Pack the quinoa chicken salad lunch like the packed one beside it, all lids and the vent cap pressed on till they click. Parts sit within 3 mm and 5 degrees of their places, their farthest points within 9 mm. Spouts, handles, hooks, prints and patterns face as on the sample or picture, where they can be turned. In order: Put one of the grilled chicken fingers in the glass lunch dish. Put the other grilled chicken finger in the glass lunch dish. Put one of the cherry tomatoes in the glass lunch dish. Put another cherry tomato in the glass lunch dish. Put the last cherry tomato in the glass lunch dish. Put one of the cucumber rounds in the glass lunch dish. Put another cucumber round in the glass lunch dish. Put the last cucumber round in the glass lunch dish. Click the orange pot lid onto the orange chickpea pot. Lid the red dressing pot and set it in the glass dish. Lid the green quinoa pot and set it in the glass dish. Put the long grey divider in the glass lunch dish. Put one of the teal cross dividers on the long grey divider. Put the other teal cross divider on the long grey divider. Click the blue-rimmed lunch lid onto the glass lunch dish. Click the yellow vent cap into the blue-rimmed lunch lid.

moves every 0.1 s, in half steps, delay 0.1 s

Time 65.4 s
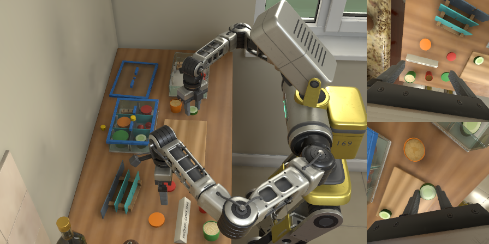C546 R507810571500600500577500563039e553762622 L485785460500600500507500600110e532744407

R514484608
R516490607
R514494608
R514500600
R513504587
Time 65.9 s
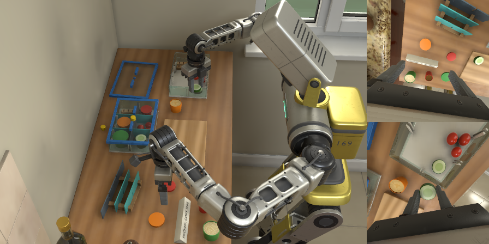C546 R510807599500600499577500563039e572758633 L485785460500600500507500600110e532744407

R509504564
R505502540
R500500518
hold
hold
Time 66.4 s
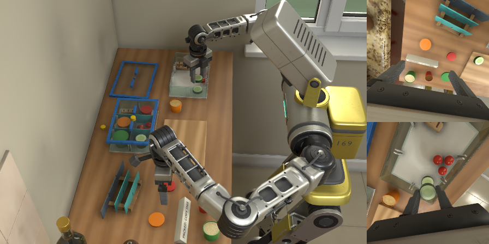C546 R512808611500600500577500563039e580757636 L485785460500600500507500600110e532744407

hold
R500512500
R500524500
R500540500
R500550500
R500546500
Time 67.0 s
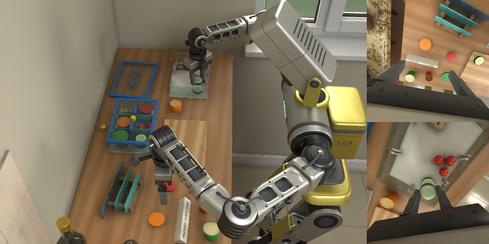C546 R512813611500600500577500563039e580758636 L485785460500600500507500600110e532744407

R500532500
R500518500
R500510500
hold
R500500500500500500505
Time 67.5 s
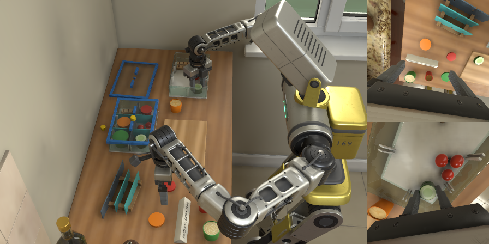C546 R512820611500600500577500563039e579759636 L485785460500600500507500600110e532744407

hold
hold
hold
R500488500e498490500
R500470500
R500442500
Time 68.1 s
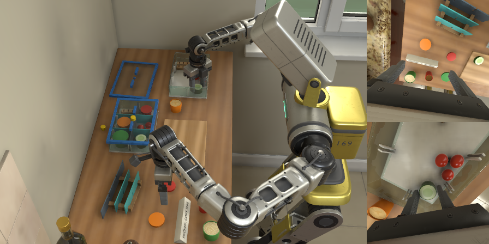C546 R512820611500600500577500563045e579759636 L485785460500600500507500600110e532744407

R499424494
R489432464
R477456429
R469478405
R467494397500500500509
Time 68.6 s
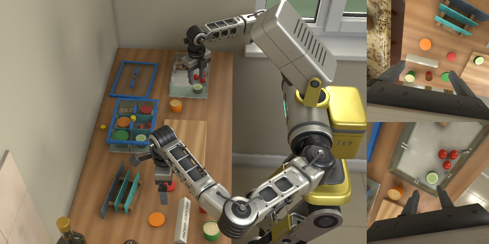C546 R510804604500600500577500563045e575756635 L485785460500600500507500600110e532744407

R466502395e421510461
R464508393e422506457
R464512393
R464514395
R466514395
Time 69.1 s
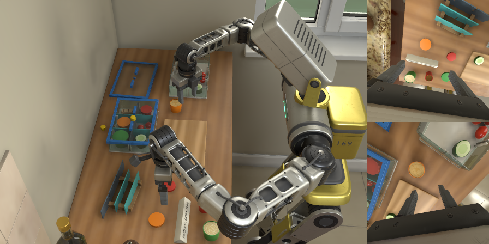C546 R500805576500600500577500563054e554759624 L485785460500600500507500600110e532744407

R466516395
R466516395
R466514395
R466514395
R465514397
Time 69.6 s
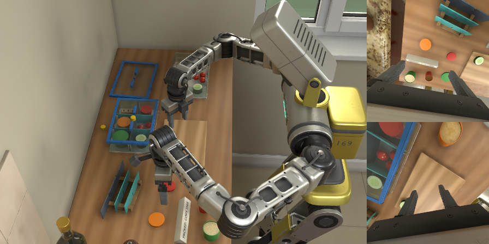C546 R492809548500600500577500563054e536762604 L485785460500600500507500600110e531744407

R468512403
R471510414
R479508437
R487506462
R494502483
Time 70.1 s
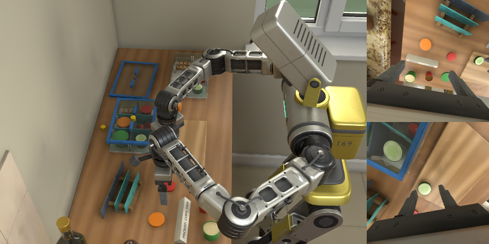C546 R484812524500600500577500563054e526763582 L485785460500600500507500600110e532744407

hold
hold
hold
R502508500
R501520498
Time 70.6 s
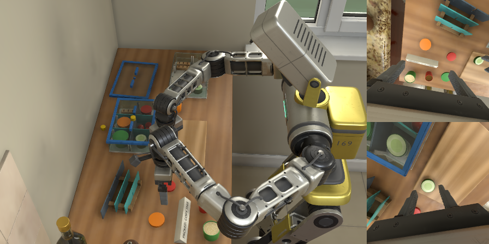C546 R483812522500600500577500563054e526763580 L485785460500600500507500600110e532744407

R501534498
R502540500
R502534500
R500522500
R500512500
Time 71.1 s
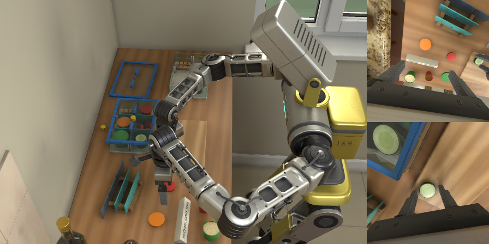C546 R484820522500600500577500563054e526767580 L485785460500600500507500600110e532744407

R500508500
hold
hold
R500498500500498500485
hold
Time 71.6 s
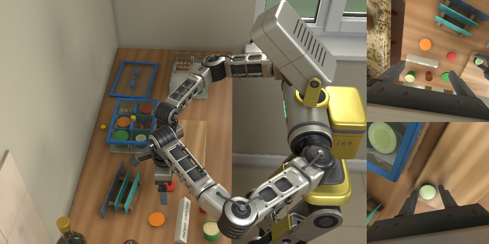C546 R484822522500600500577500564054e526768580 L485785460500600500507500600110e532744407

R498500500500500500500
R498500500
hold
hold
R500486500
R503474505
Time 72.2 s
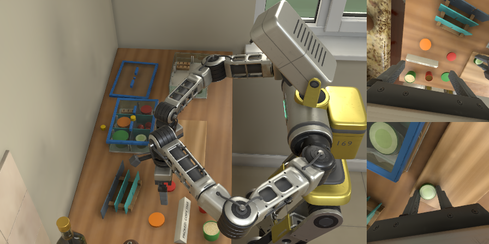C546 R483822522500600500577500564040e526768580 L485785460500600500507500600110e532744407

R512470532
R522474565
R528478592
R533480601
R534484605
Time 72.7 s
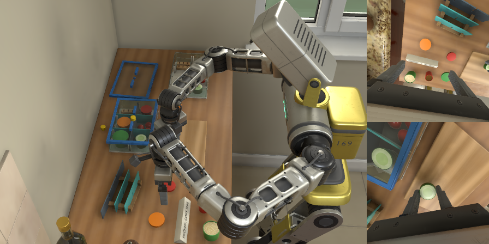C546 R487815534500600500577500564040e530765592 L485785460500600500507500600110e532744407

R534486607
R534486607
R536484607
R536484607
R534484607
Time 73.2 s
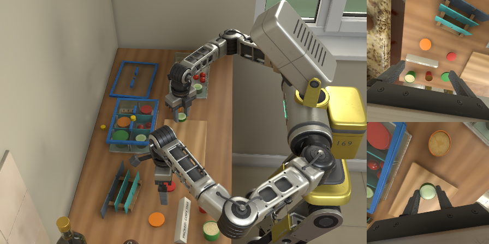C546 R496811562500600500577501564040e545763615 L485785460500600500507500600110e532744407

R534486605
R534488605502502500500
R534490607
R534496607
R532500599
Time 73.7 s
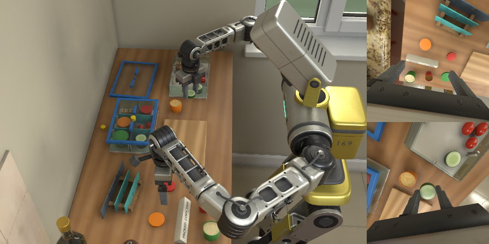C546 R504807588500600500577500563040e565759631 L485785460500600500507500600110e532744407

R529504588
R522504565
R512502540
R505502519
R501500506
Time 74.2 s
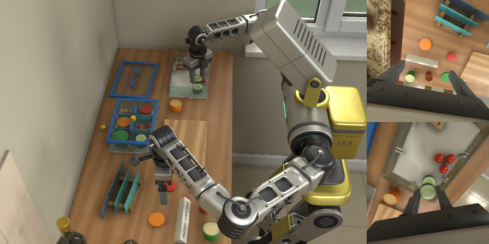C546 R512808610500600500577500563040e579757636 L485785460500600500507500600110e532744407

hold
hold
hold
R500508498
R500520498
R500534498
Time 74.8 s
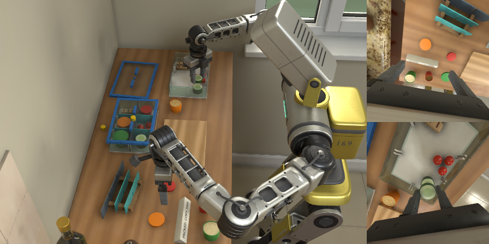C546 R512809611500600500578500563040e580757636 L485785460500600500507500600110e532744407

R500540500
R500534500
R500522500
R500512500
R500506500
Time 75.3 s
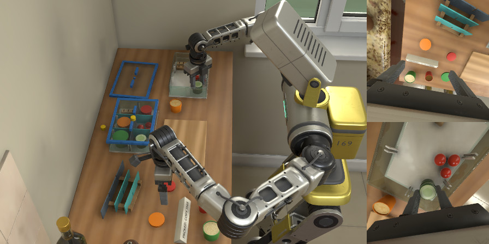C546 R512817611500600500577500563040e580758636 L485785460500600500507500600110e532744407

hold
R500500500500500500505
hold
hold
hold
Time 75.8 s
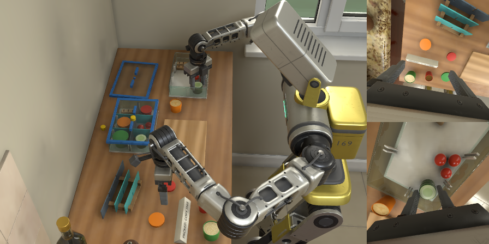C546 R512817611500600500577500563045e580759636 L485785460500600500507500600110e532744407

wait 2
R500488500 L506500507
R500472500 L515500519
R496446499e496482501 L527500537
R486430495 L539500552
R453444485 L551500566
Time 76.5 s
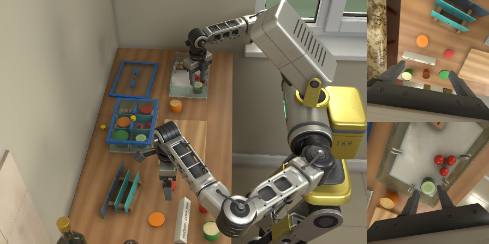C546 R511809611500600500578500563045e580757636 L489785465500600500507500600110e531744407

R417470473 L557502575
R397486465 L558502579
R395490464 L560502578e475490543
R395492466 L562500578e476484547
R397494465 L560500576
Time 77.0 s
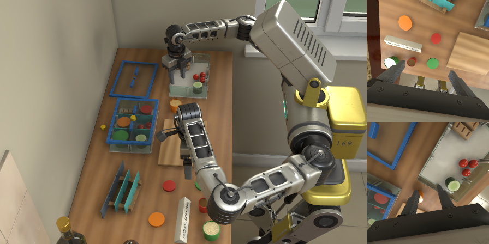C546 R489802603500600500577500563045e559757627 L504785485500600500507500600110e525743416

R404494468 L554500569
R415494471 L548500561
R438496480 L533500543
R460498489 L521500526
R481500496 L509500512
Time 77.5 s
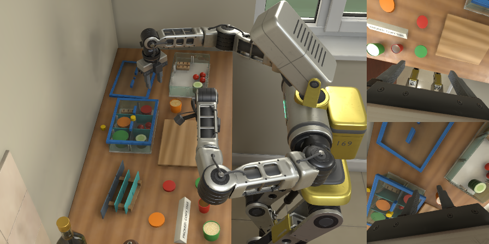C546 R468801596501600500578500563045e538755609 L516786501500600500507500600110e520740429

L503500503
hold
hold
B496500504
B484500517
B469499533
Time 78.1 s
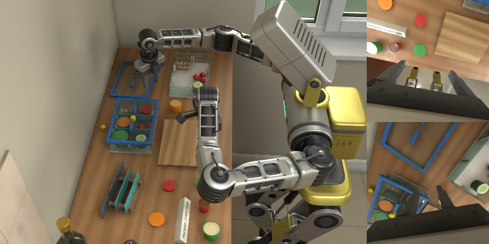C546 R466801595500600500577500563045e537755607 L517786501500600500507500600110e520740430

R503496495 L505498497 B455498548
R501496496 B447497557
B444497559
B449498554
L500500500 B459498544
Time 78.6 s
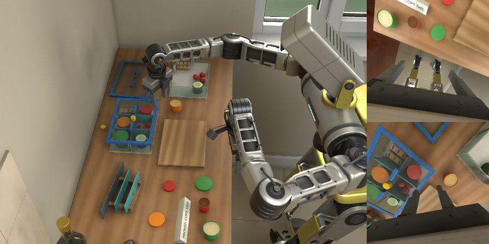C546 R476801569500600500565500576045e544755593 L543786486500600500489500599110e558740416

B474499529
R497504503 B490500513
R497504505 L495502503 B501500509
B504500518
R500500498 L500500498 B504500533
